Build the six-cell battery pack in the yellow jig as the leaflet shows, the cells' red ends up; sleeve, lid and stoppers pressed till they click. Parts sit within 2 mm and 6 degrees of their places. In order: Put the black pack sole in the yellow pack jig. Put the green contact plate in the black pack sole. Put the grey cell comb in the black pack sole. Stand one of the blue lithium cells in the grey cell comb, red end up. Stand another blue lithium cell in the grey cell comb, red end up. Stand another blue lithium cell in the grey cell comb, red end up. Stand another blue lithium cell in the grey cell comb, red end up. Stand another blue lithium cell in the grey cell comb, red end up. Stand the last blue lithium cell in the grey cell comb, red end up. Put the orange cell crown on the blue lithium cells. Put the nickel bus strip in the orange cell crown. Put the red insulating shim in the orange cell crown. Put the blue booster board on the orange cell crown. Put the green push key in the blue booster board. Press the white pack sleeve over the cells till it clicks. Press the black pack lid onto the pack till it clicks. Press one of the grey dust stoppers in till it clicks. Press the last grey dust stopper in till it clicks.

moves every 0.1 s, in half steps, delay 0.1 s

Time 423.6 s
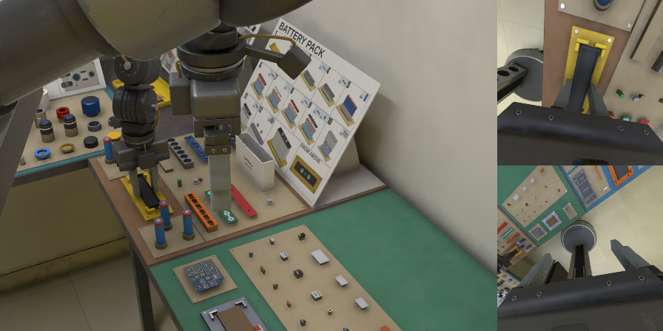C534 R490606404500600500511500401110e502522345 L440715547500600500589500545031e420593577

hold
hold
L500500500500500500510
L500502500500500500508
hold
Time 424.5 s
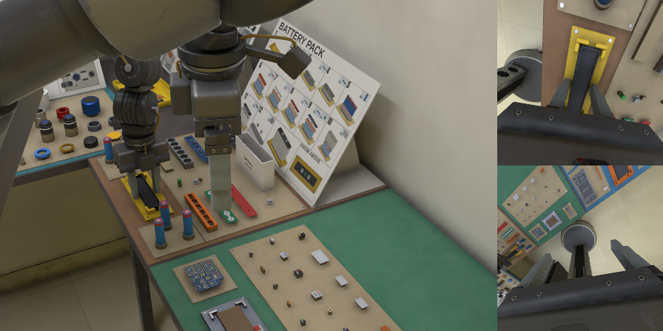C534 R490606404500600500511500401110e502522345 L440715547500600500589500545039e421593577

L521476495
L538476488e523492498
L565480481e547500491
L589486474
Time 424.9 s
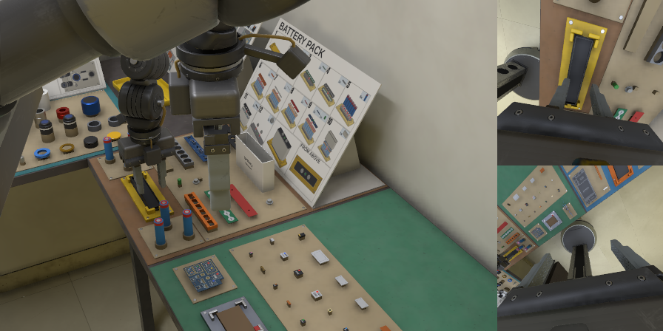C534 R490606404500600500511500401110e502522345 L447711545500600500589500545039e424591577

L607490468
L611494466
L609498467
L600502471
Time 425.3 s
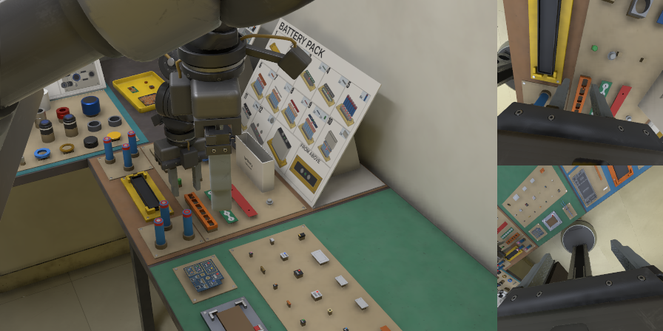C534 R491606404500600500511500401110e502522345 L468710539500600500589500545039e439595571

L581506477
L559512483
L534520488
L514528495e520514483
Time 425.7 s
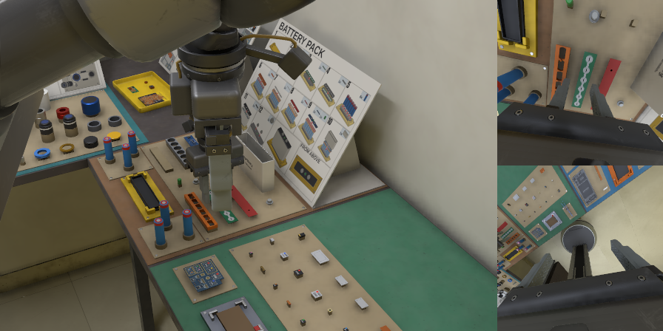C534 R491606404500600500511500401110e502522345 L482712535500600500589500545039e449599565

L502526499
L500518500
hold
hold
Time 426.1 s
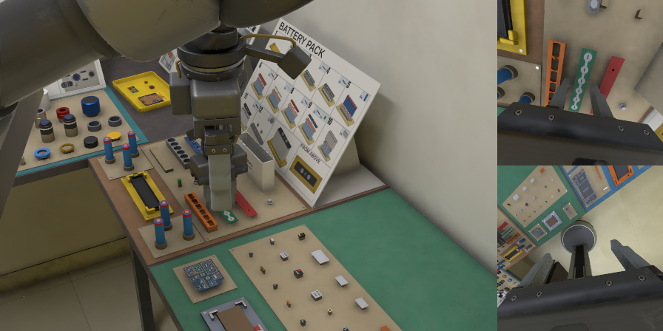C534 R490606404500600500511500401110e502522345 L482716535500600500589500545039e451601563

hold
hold
L500500500
hold
hold
L500500500500500500481
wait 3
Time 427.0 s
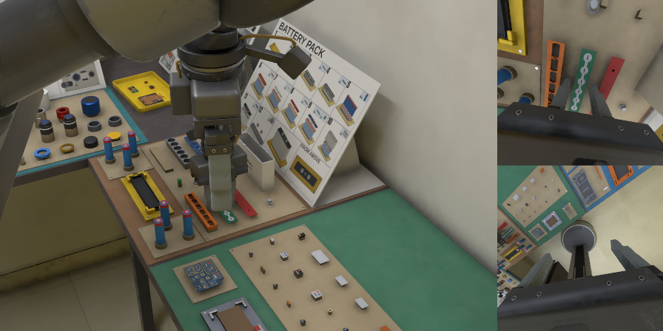C534 R490606404500600500511500401110e502522345 L482716535500600500589500545023e451601563

hold
hold
L499494498500500500497
L499486498500500500497
L494478502500500500497
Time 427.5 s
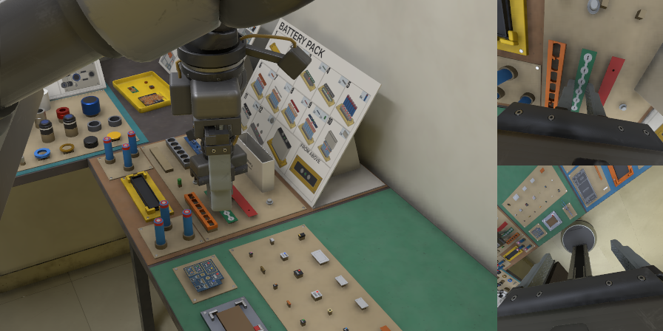C534 R491606404500600500511500401110e502522345 L482715535500600500589500545023e451600564

L484474509
L467474516
L450482523
L429490531
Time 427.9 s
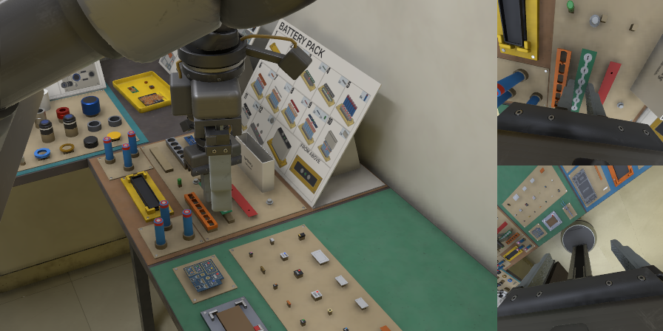C534 R491606404500600500511500401110e502522345 L476710538500600500589500545022e445596568

L410496539
L405500543
L408502540
L424502532
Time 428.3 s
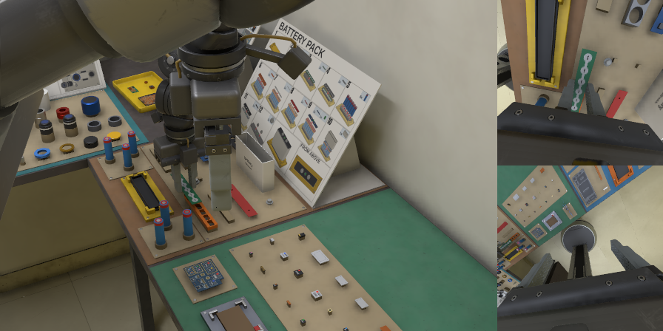C534 R490606404500600500511500401110e502522345 L458710545500600500589500545022e430593575

L443502523
L463502517
L477502509
L489500505
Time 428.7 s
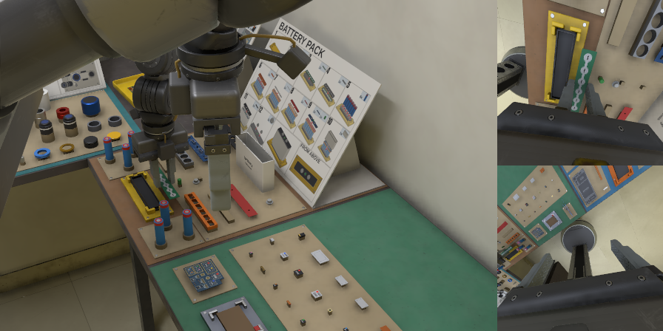C534 R490606404500600500511500401110e502522345 L449710549500600500589500545022e423591577

L496500501
hold
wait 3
L492500499
L482500496e497494502
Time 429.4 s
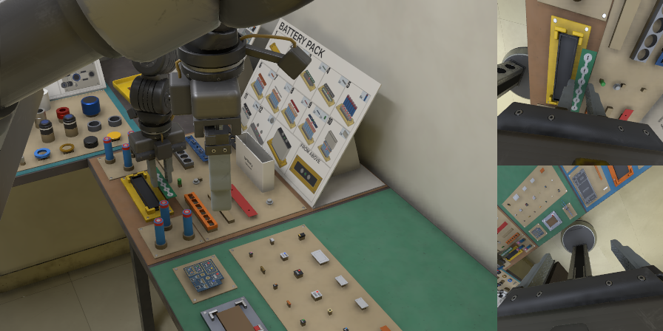C534 R490606404500600500511500401110e502522345 L449710549500600500589500545022e423591577

L471502494
L467504492
L465506493
L474506494
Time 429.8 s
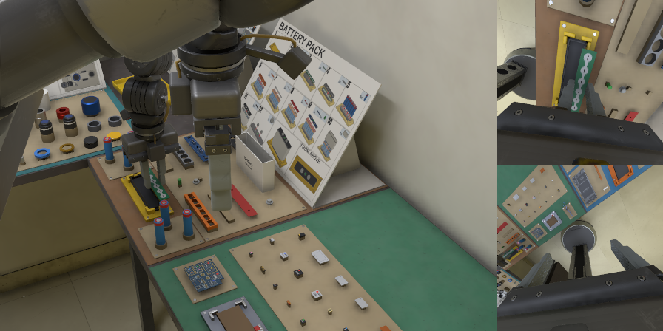C534 R490606404500600500511500401110e502522345 L443711548500600500589500545022e421590578

L482506496
L490508497
L494512499
L497512500
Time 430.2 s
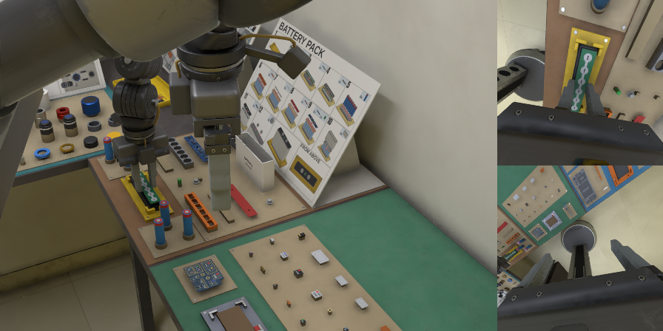C534 R490606404500600500511500401110e502522345 L440713547500600500589500545022e420591578

L500508500
hold
hold
L500502500500500500512
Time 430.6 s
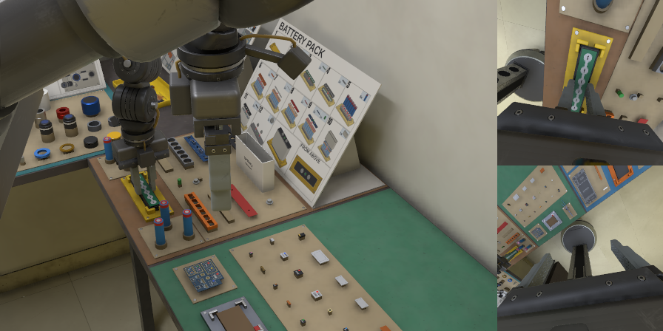C534 R490606404500600500511500401110e502522345 L440714547500600500589500545022e420592577

hold
hold
hold
L501494502
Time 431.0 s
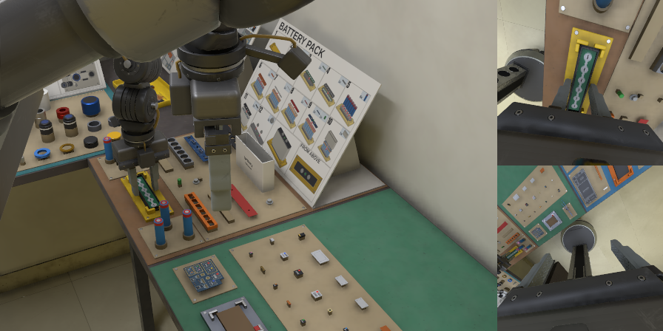C534 R491606404500600500511500401110e502522345 L440714547500600500589500545034e420592577

L502486503
L506482515
L513486535
L521492561
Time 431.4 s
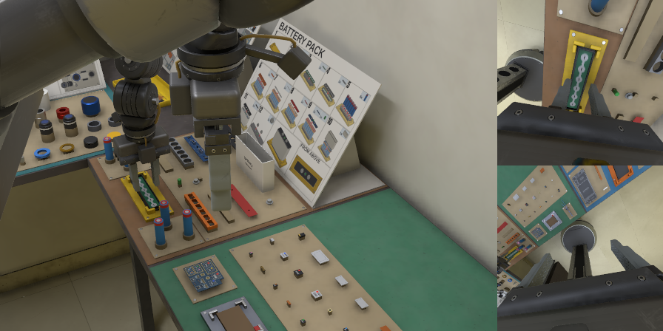C534 R490606404500600500511500401110e502522345 L441711551500600500589500545034e419590578

L529494582
L536492599
L539492607
L538494605
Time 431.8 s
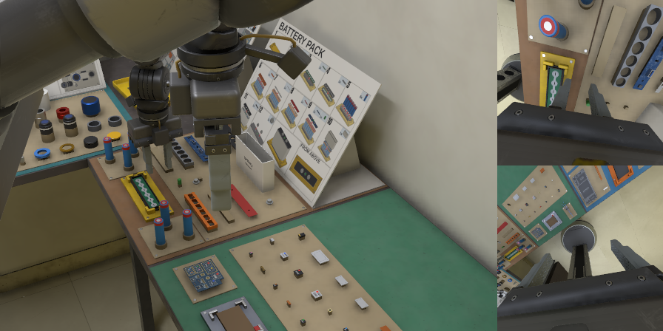C534 R490606404500600500511500401110e502522345 L447710569500600500589500545034e418587579

L538494598e518496497
L529494582e522500497
L524498561
L513508540
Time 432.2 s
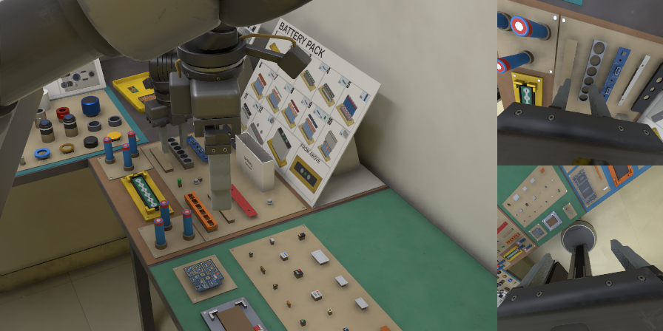C534 R491606404500600500511500401110e502522345 L454709586500600500589500545034e421587578

L507522520
L502526506
L500522500
L500512500
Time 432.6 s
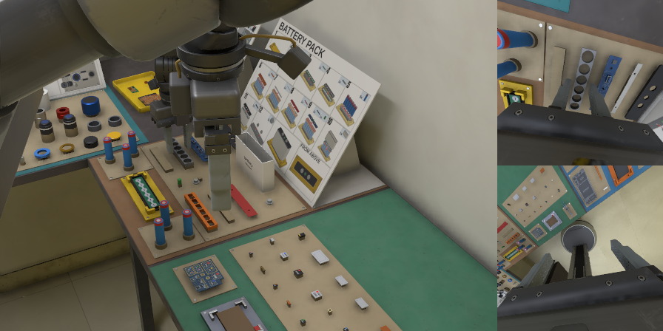C534 R490606404500600500511500401110e502522345 L455714588500600500589500545034e424590577

hold
hold
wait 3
L500500500500500500484
hold
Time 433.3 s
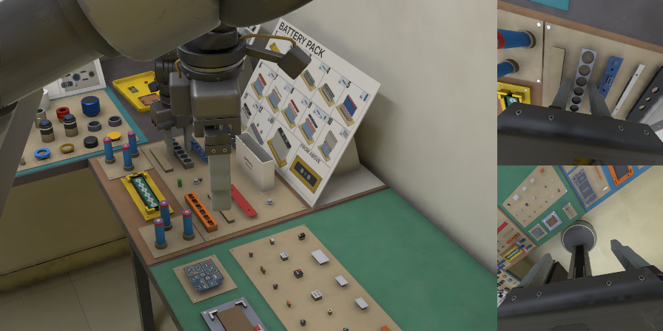C534 R490606404500600500511500401110e502522345 L455714588500600500589500545034e424591577

hold
hold
L499498498500500500493
hold
L499494498500500500504
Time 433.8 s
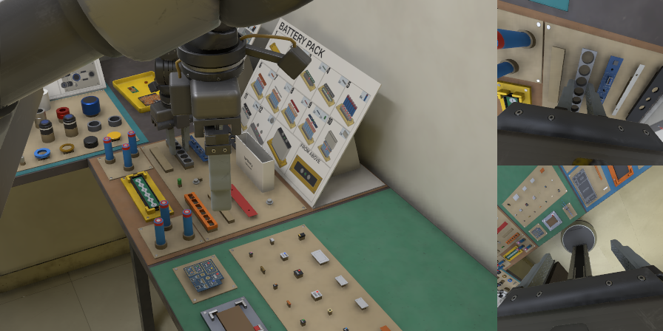C534 R490606404500600500511500401110e502522345 L455714588500600500589500545023e424591577

L500488497
L498484487
L495484469
L492486447
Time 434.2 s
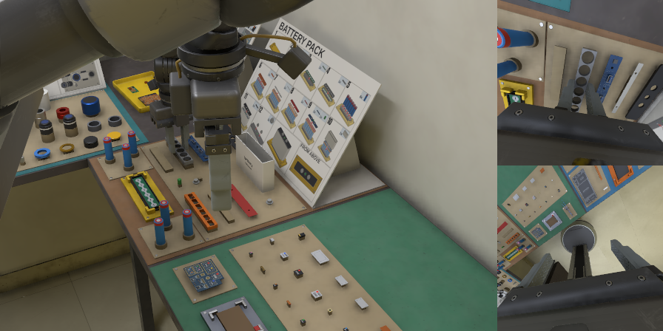C534 R491606404500600500511500401110e502522345 L454712587500600500589500545023e422589578

L488488425
L487490406
L485492396
L484494398
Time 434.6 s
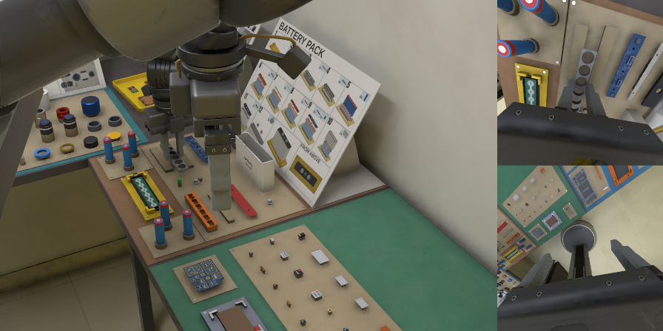C534 R490606404500600500511500401110e502522345 L452710571500600501589500545023e420587579

L486496404e510504497
L489498422e515506497
L491498443e510506497
L494500460e508508497
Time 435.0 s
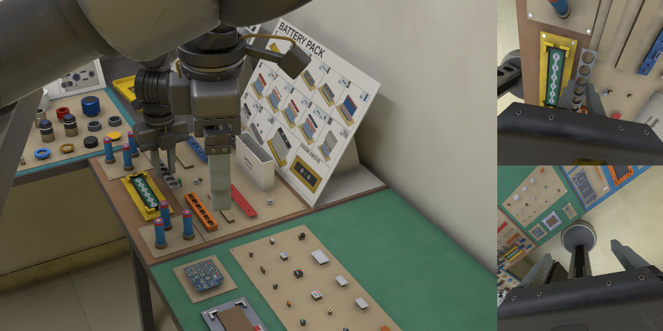C534 R490606404500600500511500401110e502522345 L450709554500600500589500545023e422589578

L497500478e506504498
L499500488
L499500496
hold
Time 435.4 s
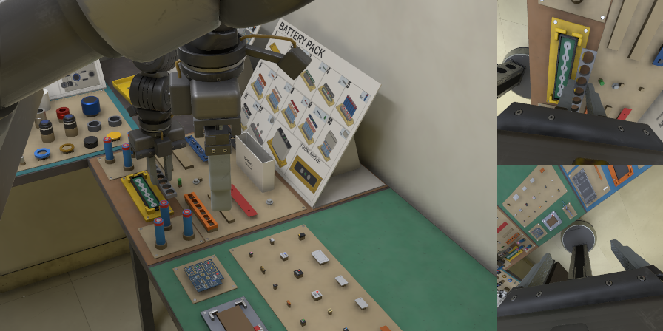C534 R490606404500600500511500401110e502522345 L449709550500600500589500545023e423589578

hold
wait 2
L492500499
L482500496
L471502494
